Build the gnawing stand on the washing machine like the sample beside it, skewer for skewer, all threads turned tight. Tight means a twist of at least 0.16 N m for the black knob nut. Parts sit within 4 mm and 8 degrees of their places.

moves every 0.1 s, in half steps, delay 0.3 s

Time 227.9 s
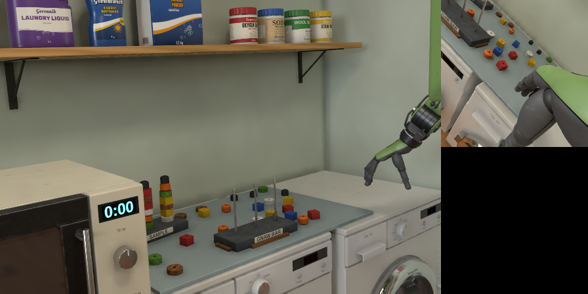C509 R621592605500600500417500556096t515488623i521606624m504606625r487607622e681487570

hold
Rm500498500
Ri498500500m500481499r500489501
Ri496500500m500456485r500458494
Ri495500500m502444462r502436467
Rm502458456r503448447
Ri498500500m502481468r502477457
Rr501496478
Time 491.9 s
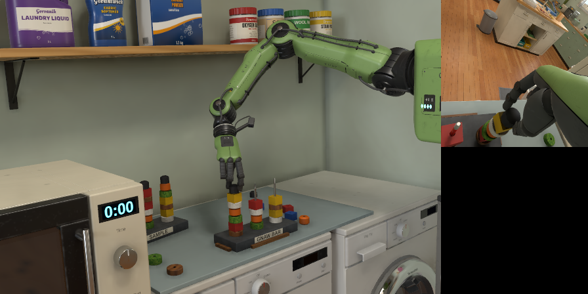C509 R506580574500600500506500400003t500533624i529557625m507544570r490541562e548482621

Rt512508497i493493496
Rt512509497i493492496
Rt512510497i494491497
Rt510511497i495490497
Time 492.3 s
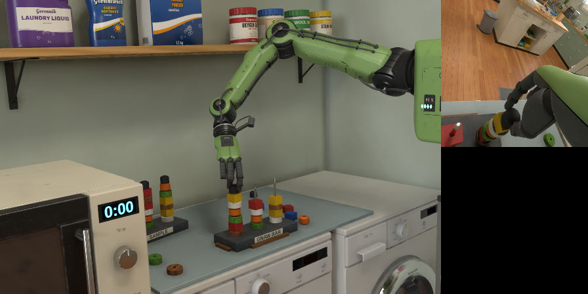C509 R506580574500600500506500400007t504530624i525560625m507544570r490541562e548482621

Rt509512497
Rt503499499i497500499
Rt501496499i499503499
Rt500496499i500504499
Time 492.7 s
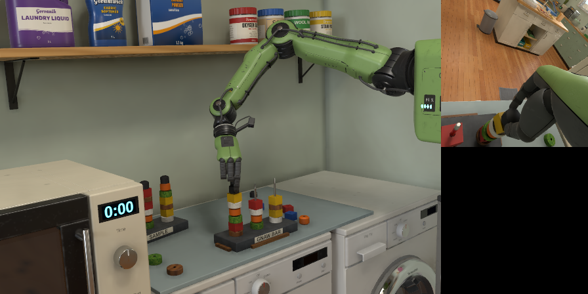C509 R506581574500600500506500400012t514527624i517564626m507544570r490541562e548483621

Rt496498500i504503500
Rt490501500i510499500
Rt485505500i514495500
Rt486507500i513492500
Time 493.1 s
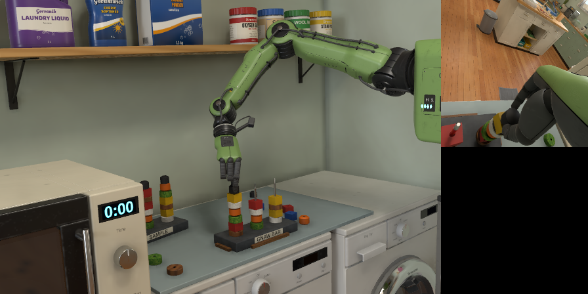C509 R506580574500600500506500400017t515524623i515567625m507544570r490541562e548482621

Rt493508500i506492500
Rt502510500i499490499
Rt508512499i493489497
Rt511508500i494491497
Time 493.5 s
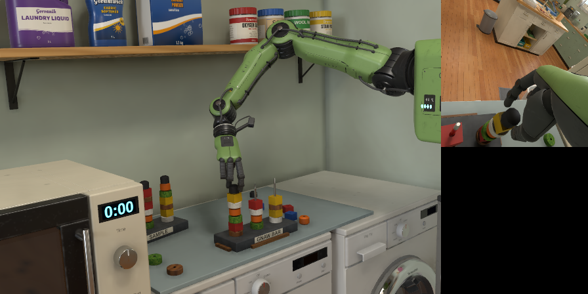C509 R506580574500600500506500400010t499528624i531562625m507544570r490541562e548482621

hold
Rt510507499i495493497
Rt510507499i494493497
Rt511507498i493493497
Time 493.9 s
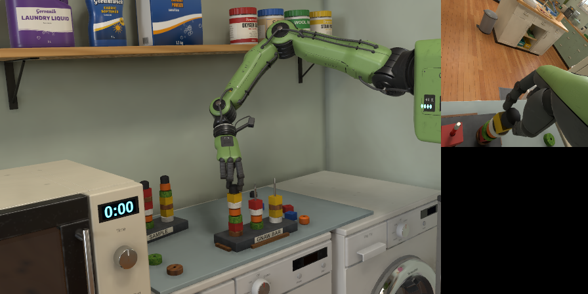C509 R506580574500600500506500400004t501532624i529557625m507544570r490541562e548482621

Rt511508498i493493497
Rt512509497i494492496
Rt511510497i495491496
Rt510511497i496490496
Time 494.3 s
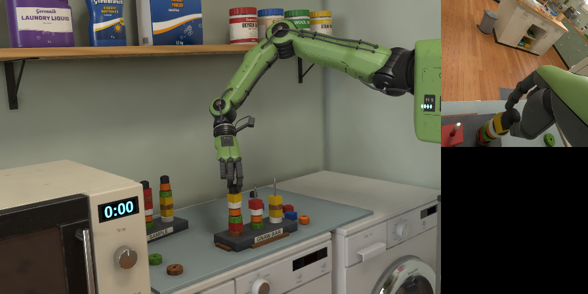C509 R506580574500600500506500400008t505529624i525561626m507544570r490541562e548482621

Rt504500500i497500500
Rt502498500i499502500
Rt500496500i500504500
Rt499497499i502503499
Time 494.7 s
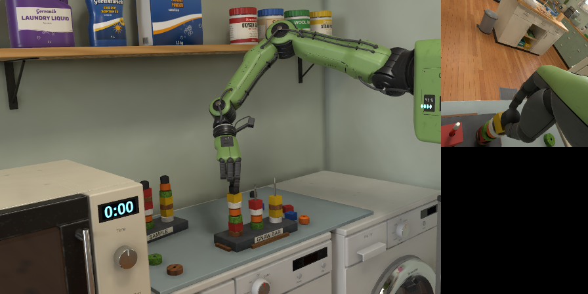C509 R506581574500600500506500400012t512527624i518564625m507544570r490541562e548483621

Rt494499500i507500500
Rt488504500i511496500
Rt486507500i512493500
Rt491508500i508493500
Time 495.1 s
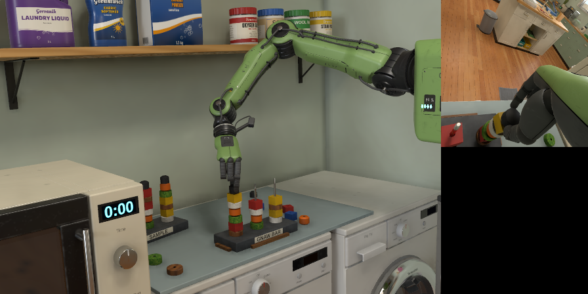C509 R506580574500600500506500400017t513523624i517567625m507544570r490541562e548482621

Rt499509500i501492499
Rt507511499i495489497
Rt510511499i493488497
Rt510507500i495492498
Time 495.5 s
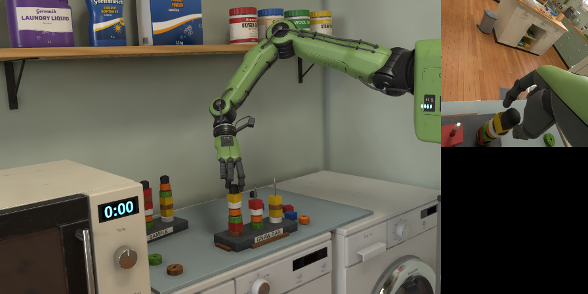C509 R506580574500600500506500400009t498528624i531562625m507544570r490541562e548482621

R501500498
hold
Rt509507499i495492497
Ri495493497
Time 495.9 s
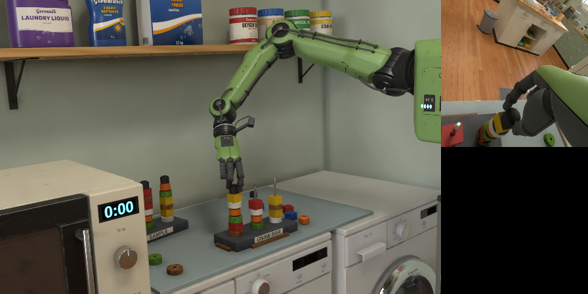C509 R506580574500600500506500400004t501532624i529557625m507544570r490541562e548482621

Rt509508499
Rt509508499
hold
hold
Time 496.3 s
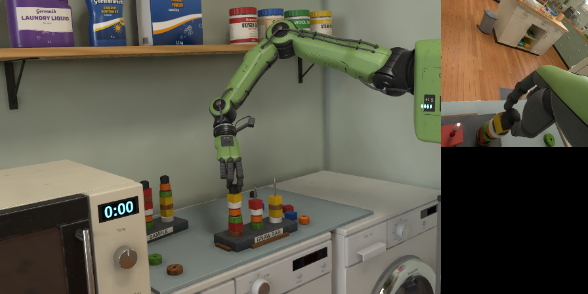C509 R506580574500600500506500400006t502530624i527559626m507544570r490541562e548482621

Rt505509498i497492497
Rt501503499i500498498
Rt498498499i503504499
Rt499497500i502505500
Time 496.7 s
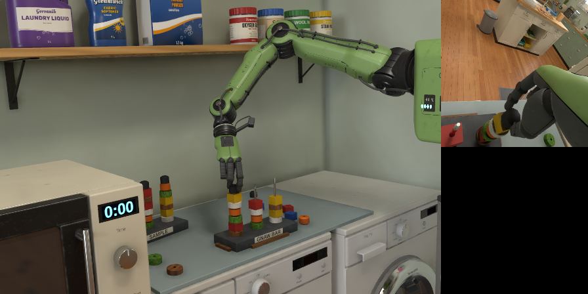C509 R506580574500600500506500400007t503530624i526559626m507544570r490541562e548482621

Rt503495500i498506500
Rt508495500i492506500
Rt512495500i489504500
Rt499500500i501500500
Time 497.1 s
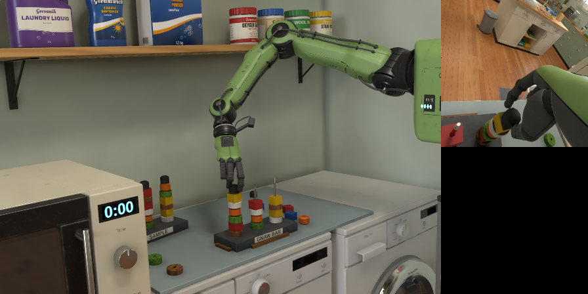C509 R506581574500600500506500400011t501528624i528563625m507544570r490541562e548483621

Rt499501500i501500500m500500501r500500501
Rt503501500i496502500m500500504r500499503
Rt508500501i493503501r500499504
Rt507506500i494501500
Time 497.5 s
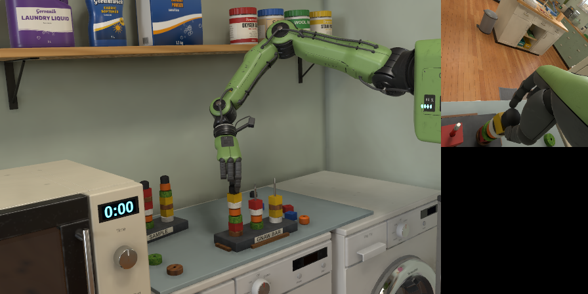C509 R506580574500600500506500400017t508523624i522567625m507544570r490541562e548482621

Rt503505500i497498500r500500501
Rt501501500i498496500
Ri499496500
Ri500495500
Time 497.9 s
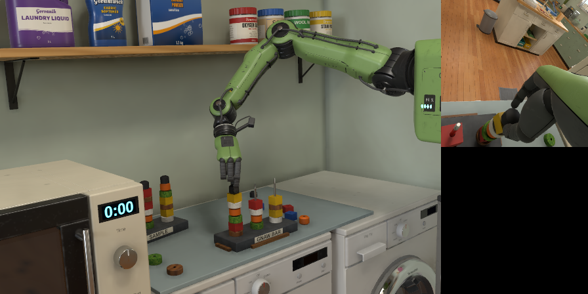C509 R506580574500600500506500400016t514526625i516569625m507544574r490540566e548482621

Ri501494500
Rt501506499i501495499
Rt502514497i502490497m500500497r500500497
Rt502520494i502485494
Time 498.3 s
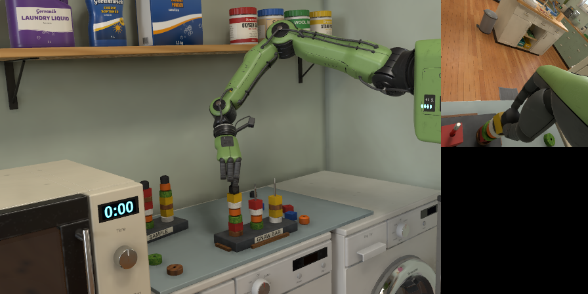C509 R506580574500600500506500400015t514525625i515565626m507544574r490540566e548482621

Ri502484495m500500497r500500497
Rm500500497r500500497
Rt502518495i503483495m500500497
Rm500500497r500500497
hold
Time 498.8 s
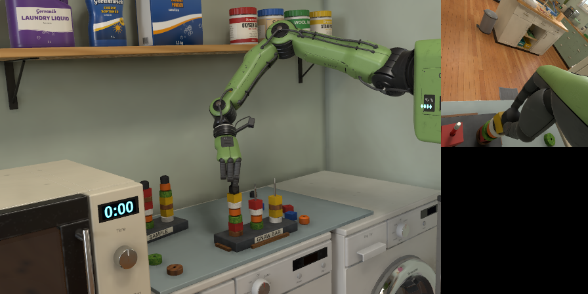C509 R506581574500600500506500400012t515528624i515564625m507544571r490540563e548483621

Rm500500497r500501497
hold
hold
Rm500500497r500501498
hold
